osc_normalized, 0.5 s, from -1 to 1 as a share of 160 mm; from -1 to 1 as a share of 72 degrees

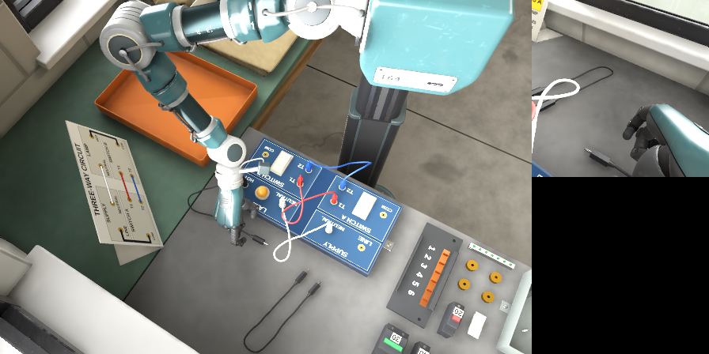R 297 -268 44, 8 39 -92, 98 -18 1, 30, tips 16 16 108, 16 80 113, 7 44 74, -10 40 66, -21 39 60. Base. Camera 634 -103 1113, -41 -13 -90, -21 98 -5

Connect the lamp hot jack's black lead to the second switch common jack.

[0.002, 0.002, -0.022, -0.006, -0.001, 0.007, 0.56, -0.002, 0.015, -0.006, 0.006, -0.052, -0.011, 0.000, 0.000, -0.007, 0.000, 0.000, 0.000, -0.001, 0.000, -0.007, 0.000, 0.000, 0.000]
